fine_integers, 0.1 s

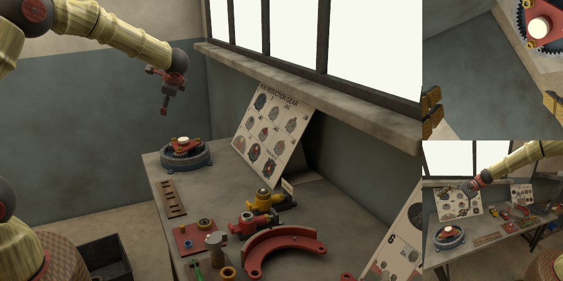R 691 252 1084, 34 74 -58, -66 -26 -71, 132. Camera 21 -829 1432, 57 73 -39, 76 -64 -8
69139,25184,108372,-19527,9989,503,13180

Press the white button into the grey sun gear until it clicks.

69061,25199,108330,-19538,9991,526,13180
